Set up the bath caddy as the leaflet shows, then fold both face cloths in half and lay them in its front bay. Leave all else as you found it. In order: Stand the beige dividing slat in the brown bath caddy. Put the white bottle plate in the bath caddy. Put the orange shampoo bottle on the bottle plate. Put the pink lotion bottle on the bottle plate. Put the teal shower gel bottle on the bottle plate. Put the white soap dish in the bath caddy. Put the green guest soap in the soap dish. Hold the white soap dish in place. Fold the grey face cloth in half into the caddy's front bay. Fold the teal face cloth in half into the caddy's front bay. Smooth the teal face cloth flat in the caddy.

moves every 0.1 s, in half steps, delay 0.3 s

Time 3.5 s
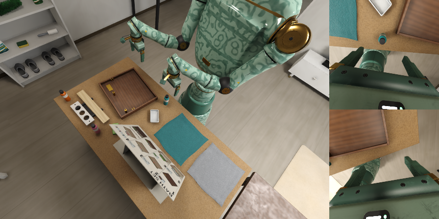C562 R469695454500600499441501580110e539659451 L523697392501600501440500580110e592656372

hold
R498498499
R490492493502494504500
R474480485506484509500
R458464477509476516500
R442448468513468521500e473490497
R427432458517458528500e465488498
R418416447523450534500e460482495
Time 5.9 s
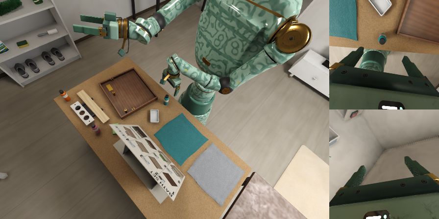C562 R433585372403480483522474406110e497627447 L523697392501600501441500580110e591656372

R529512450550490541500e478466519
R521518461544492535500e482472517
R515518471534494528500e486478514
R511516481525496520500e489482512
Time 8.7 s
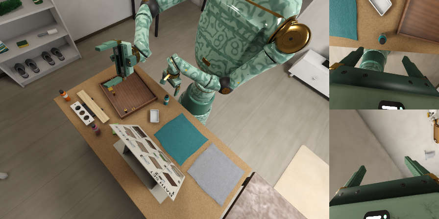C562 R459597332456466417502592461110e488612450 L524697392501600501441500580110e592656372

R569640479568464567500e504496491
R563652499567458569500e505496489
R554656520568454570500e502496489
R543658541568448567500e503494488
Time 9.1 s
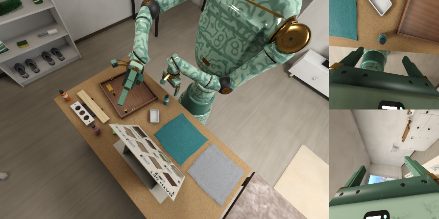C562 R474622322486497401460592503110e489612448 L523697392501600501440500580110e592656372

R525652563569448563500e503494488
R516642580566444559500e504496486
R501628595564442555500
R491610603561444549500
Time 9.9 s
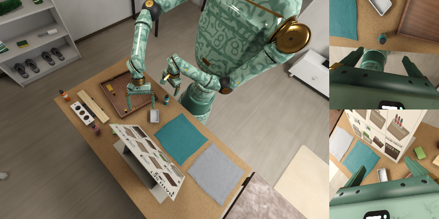C562 R484683348513584447401510492110e490612444 L523697392501600501441500580110e592656372

R470524576538468518500
R475514563532474514500
R482508545525480510500
R488504528516488506500
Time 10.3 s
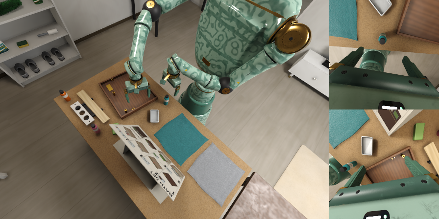C562 R477694369505598484408499461110e491611442 L523697392501600501441500580110e592656372

R495500511508496503500
hold
hold
R502500501500500500500
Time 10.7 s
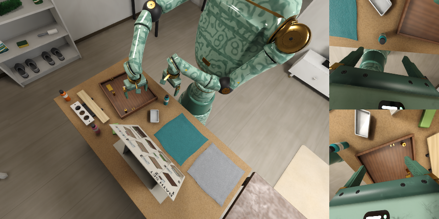C562 R473696377500600499414500449110e492610441 L524697392501600501441500580110e592656372

hold
R500496500500500500460 L498492496500504500460
R499490497500500500460 L495478487500508500460
R498478496500500500474 L489456473500518500460
R495466497 L484434460502528501460e472478469
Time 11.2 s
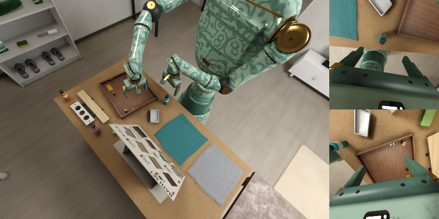C562 R473696378500600500414500449105e492610441 L524697392501600501441500581110e591656372

R493454496 L477418451502534501466e460460430
R493444493 L476410446503538499500e452438400
R490436491 L476408443501540498500e451418390
R490436491 L476408443501538498500e457406396
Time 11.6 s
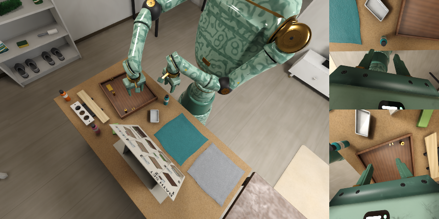C562 R473691377500600500414500449063e491608441 L521688386500600501452499588041e588653369

R490434493 L477408444503538499500e465398409
R490434493 L477408444504540498500e470394422
R491434492 L477406444503540499500e475394437
R491436492 L477408444503538499500e481396449
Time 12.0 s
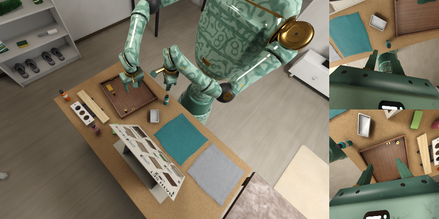C562 R470679375500600500414500449063e489601442 L515668374500600502479498598036e578637347

R490434491 L476408443503538499500e483400464
R491434492 L476408446503538499500e487408477
R490434493 L476408446502538501500e486408486
R490434493 L476408446502538501500e486414496
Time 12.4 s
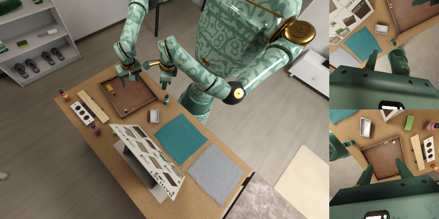C562 R468663373500600500414500449063e488591441 L509646360502600504513496599036e572609331

R491440492 L476408446502538501500e487418505
R492450494 L478412447500538500500e484418516
R495462497 L482426454500530500500e487430520
R498476499 L487448469500522500500
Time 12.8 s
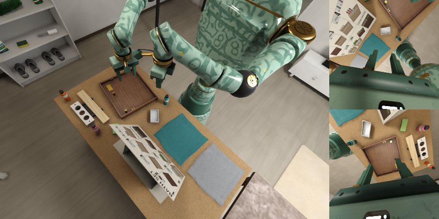C562 R466648371500600500414500449063e489584440 L504626348503600505541494591036e569590330

R498486499 L492470483499512502500
L497488493499504502500
L501498498
R502498501
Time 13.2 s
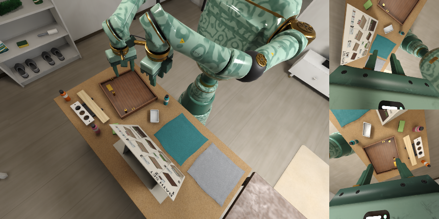C562 R465642371500600500414500449063e489582439 L500613340504600506558493581036e567580334

hold
B500498501
B501492503
B503484507
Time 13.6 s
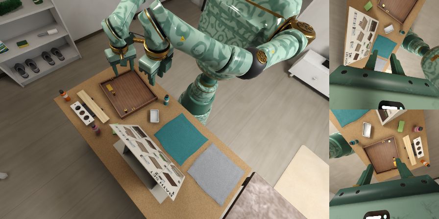C562 R464641370500600500414500449063e490582438 L500611339504600505559493580036e566579334

B504475511
B505467514
B507460517
B508454520
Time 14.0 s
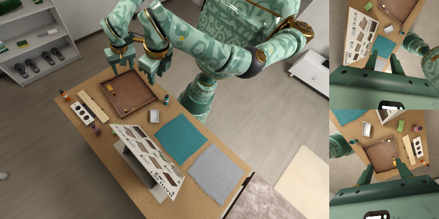C562 R463641371500600501415500448063e487582440 L499611340504600506558493581036e565579337

B509448523
B509444524
B510441525
B511440526
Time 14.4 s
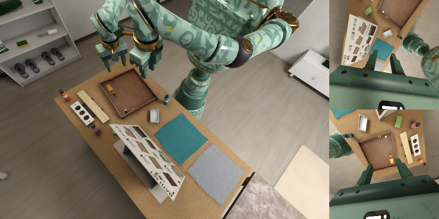C562 R453641377500600500417500444063e474582446 L491612347503600506554493584036e557579347

B510439527
B510440526
B510443525
B509447523
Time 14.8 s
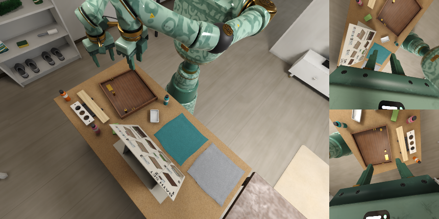C562 R439641383500600500422500438063e455582454 L478611357503600506548494588036e545579361

B508451521
B507457518
B506464515
B505472512
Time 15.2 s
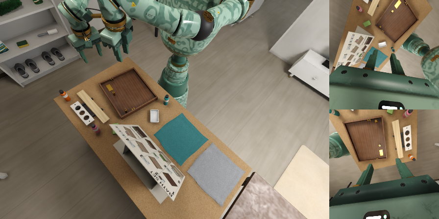C562 R425641389500600500427500432063e435582460 L466612365503600506541493591036e532579375

B503480509
B501489505
hold
R506498499
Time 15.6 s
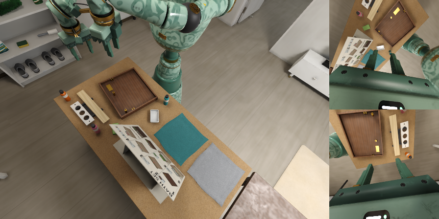C562 R414641392500600500430500428063e421582464 L456612370503600506536493593036e522579384

hold
hold
hold
hold
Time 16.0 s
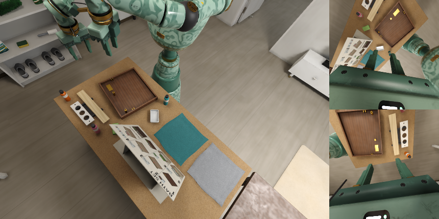C562 R414641392500600500431500428063e420582464 L456611371502600506536493593036e522579384

hold
hold
R500502500 L500502500
R499510502e497518501 L499510502e503504499
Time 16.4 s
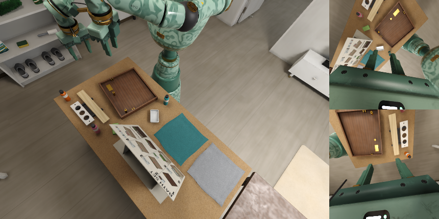C562 R414641392500600500431500428063e420582464 L456612371502600506536493593036e522579384

R502518501e494532501 L501518503e503510495
R502526501e493540500 L502524501e504520493
R500532500e493544500 L501530498e503526495
R500536500e493546500 L501536498e503530492
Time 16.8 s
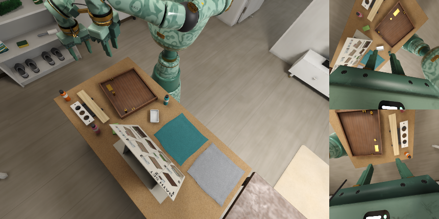C562 R414642392500600500431500428063e420583464 L456613371502600506536493593036e522580384

R502542501e493550500 L501544503e505536489
R499542502e493546500 L501542503e504534491
R499538502e493542500 L500536500e503532492
R502532501e492538497 L500532500e501530491
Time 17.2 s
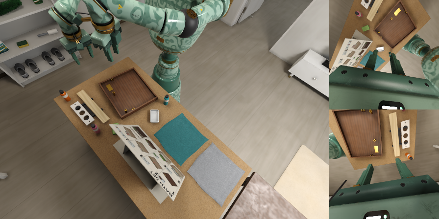C562 R414649391500600500431500428063e418593464 L456620370502600506536494593036e523585382

R502534501e492538497 L502534501e501532491
R500532500e492536497 L502532501e501532491
R502536501e492540497 L500534500e501532491
R502534501e492538497 L500534500e500530493
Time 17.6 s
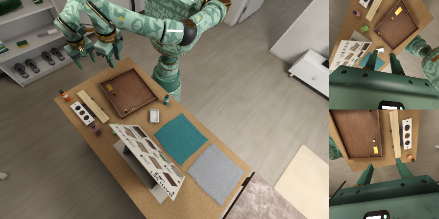C562 R414658392500600500431500428063e417602464 L456629371502600506536494593036e524593381

R500528500e492534497 L502528501e500526493
R500530500e491536499 L502530501e501528491
R502534501e491538499 L502534501e501532488
R502532501501500498500e491536499 L500534500e501530491
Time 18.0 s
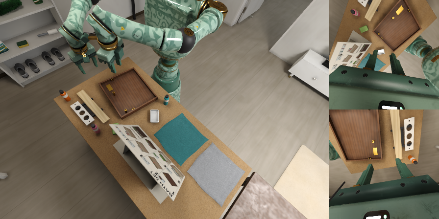C562 R414666391500600500431500428063e415611464 L456636370502600506536494593036e524600379

R502534501e489538498 L500534500e499532490
R500540500e488544499 L502540501e501538488
R499542502e488546499 L502540501e501538488
R499534502e488538499 L500534500501500498500e499532490
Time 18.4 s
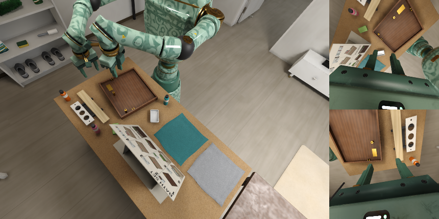C562 R414673391500600500431500428063e413619464 L456644370502600506536494593036e525606377

R502538501e487540498 L501538503e499534490
R502544501e487548498 L501544503e503540485
R500542500e487546498 L500542500e503538485
R500538500e487540498 L500538500e503536485
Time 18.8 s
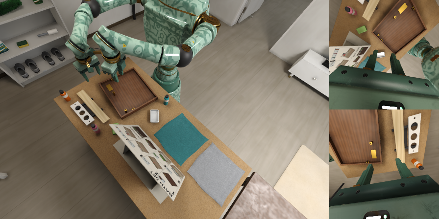C562 R414681391500600501431501428063e410628464 L456652370503600506536493593036e525614374

R502540501e487542498 L502538501e503538485
R502540501e488544497 L502540501e503538485
R500536500e488540497 L500538500e502534487
R502536501e488538497 L500536500e502532487
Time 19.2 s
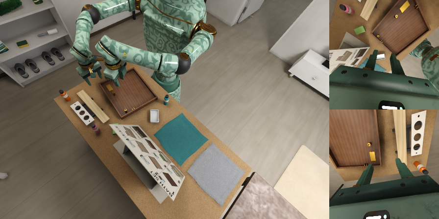C562 R414691391500600501431501428063e407638464 L456662370503600506536493593036e525623371

R502534501e487538498 L502534501e502532487
R500534500e485536497 L502534501e502532487
R502540501e485542497 L501538503e501536484
R501540503e485544497 L500540500e501536484
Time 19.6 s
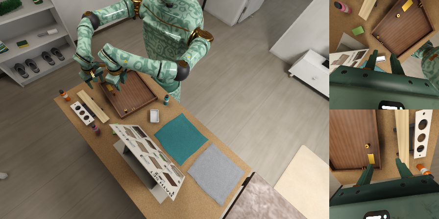C562 R414700391500600501431501428063e404647463 L456670370503600506536493593036e525630368

R499536502e485540497 L500538500e501534484
R502536501e486538496 L502536501e501534484
R502536501e486538496 L502534501e501532484
R500536500e486538496 L501536503e501530484
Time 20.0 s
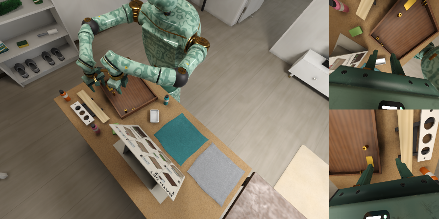C562 R414709391500600501431501428063e400658463 L456680370503600506536493593036e526640364

R500536500e484536494 L501536503e501530484
R502536501e483538496 L502536501e501532484
R502532501e483536496 L502534501e501530484
R502528501e483534496 L501528503e500526486
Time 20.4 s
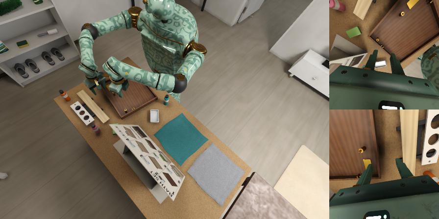C562 R414716391500600501431501428063e398664462 L456687370503600506536493593036e526645361

R501520503e486524496 L502520504e502518489
R501514503499500502500e491514499 L503512502499500502500e504508493
L503504502e502502497
R503500502 Le500498500
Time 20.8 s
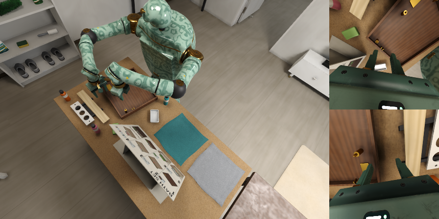C562 R414724391500600501431501428063e394672461 L456694370503600506536493593036e526651358

hold
hold
hold
hold
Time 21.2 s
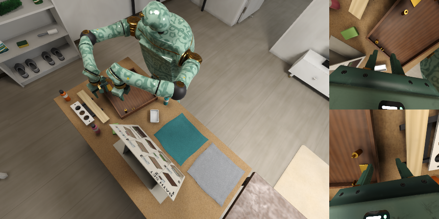C562 R414725392500600500431500428063e393673461 L456696371502600506536494593036e526652357

R493498493 L499500502
R480494484
R462488470 L499500502
R447484457 L498500503
R440484450 L498500503
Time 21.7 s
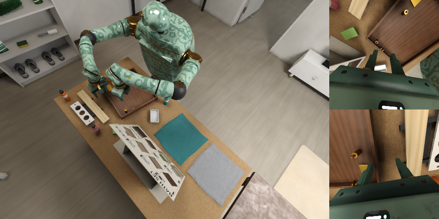C562 R412725390500600500431500428063e393673460 L456696371502600506536494593036e526652357

R441484451 L498500503500502500500
R457488464
R474492478 L501500503
R487494491 L501500503
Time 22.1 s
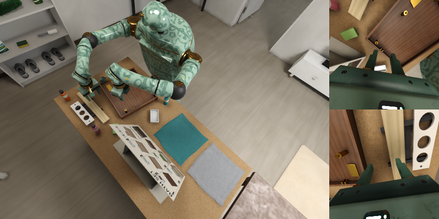C562 R403722382500600501431501428063e397673454 L456696371502600506536494593036e526652357

R495496497
hold
hold
hold
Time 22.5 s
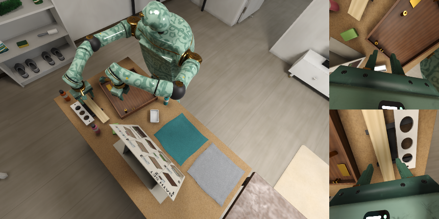C562 R396720377500600500431500428063e402672449 L455696372502600506537494593036e525652358

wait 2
R504512501
R506528499498500499500
R506542499
R506550499
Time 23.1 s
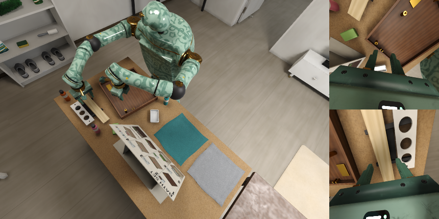C562 R396720376500600500431500428063e402672449 L455696372502600506537494593036e525652358

R503540499498500499500
R502526501
R502512501
R500504500
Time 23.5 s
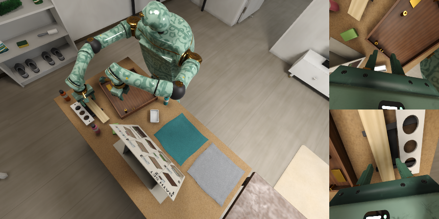C562 R397729376500600500431500428063e402677449 L455696372502600506537494593036e525652358

hold
R502498501500500500476
R502498501
hold
